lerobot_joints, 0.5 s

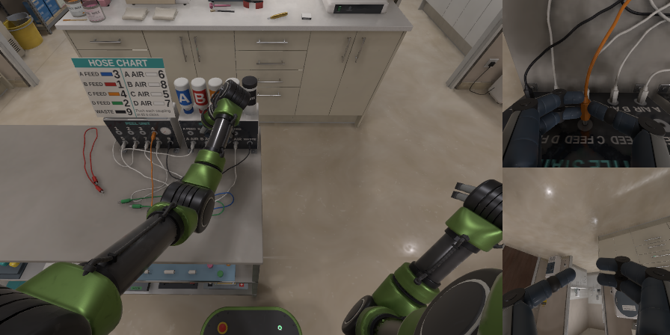R joints 46 3 135 -25 -84 -107, 412 -585 1060, 61 -32 -72, 41 91 -5, 26, tips 0 -22 129, 12 21 131, -12 21 130. L joints -16 43 62 -41 -104 -88, 708 117 937, 8 -1 -100, 10 100 0, 4, tips 0 10 126, 12 -11 130, -12 -12 131. Torso joints 620. Base. Head 0 54. Camera 107 -2 1615, 58 0 -82, 0 -100 0
{"right_j1.pos": 45.9, "right_j2.pos": 3.3, "right_j3.pos": 134.6, "right_j4.pos": -25.4, "right_j5.pos": -83.5, "right_j6.pos": -106.5, "right_grip.pos": 21, "right_thumb_x.pos": 0.0, "right_thumb_y.pos": -22.3, "right_thumb_z.pos": 129.3, "right_index_x.pos": 11.5, "right_index_y.pos": 21.2, "right_index_z.pos": 130.5, "right_middle_x.pos": -11.5, "right_middle_y.pos": 21.1, "right_middle_z.pos": 130.4, "left_j1.pos": -15.9, "left_j2.pos": 42.9, "left_j3.pos": 61.5, "left_j4.pos": -41.5, "left_j5.pos": -103.7, "left_j6.pos": -88.4, "left_grip.pos": 3, "left_thumb_x.pos": 0.0, "left_thumb_y.pos": 10.1, "left_thumb_z.pos": 126.2, "left_index_x.pos": 11.5, "left_index_y.pos": -10.8, "left_index_z.pos": 129.9, "left_middle_x.pos": -11.5, "left_middle_y.pos": -12.1, "left_middle_z.pos": 130.5, "t1.pos": 619.9, "forward.pos": 0.0, "left.pos": 0.0, "turn_left.pos": 0.0, "pan.pos": -0.1, "tilt.pos": 54.5}

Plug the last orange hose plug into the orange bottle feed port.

{"right_j1.pos": 45.6, "right_j2.pos": 3.4, "right_j3.pos": 134.4, "right_j4.pos": -25.6, "right_j5.pos": -83.5, "right_j6.pos": -106.4, "right_grip.pos": 21, "right_thumb_x.pos": 0.0, "right_thumb_y.pos": -22.1, "right_thumb_z.pos": 129.3, "right_index_x.pos": 11.5, "right_index_y.pos": 21.4, "right_index_z.pos": 130.7, "right_middle_x.pos": -11.5, "right_middle_y.pos": 21.3, "right_middle_z.pos": 130.1, "left_j1.pos": -15.5, "left_j2.pos": 46.8, "left_j3.pos": 54.1, "left_j4.pos": -41.0, "left_j5.pos": -100.7, "left_j6.pos": -86.3, "left_grip.pos": 0, "left_thumb_x.pos": 0.0, "left_thumb_y.pos": -5.5, "left_thumb_z.pos": 114.9, "left_index_x.pos": 11.5, "left_index_y.pos": 3.4, "left_index_z.pos": 121.8, "left_middle_x.pos": -11.5, "left_middle_y.pos": 3.9, "left_middle_z.pos": 121.4, "t1.pos": 619.8, "forward.pos": 0.0, "left.pos": -0.1, "turn_left.pos": 0.0, "pan.pos": 0.1, "tilt.pos": 54.5}
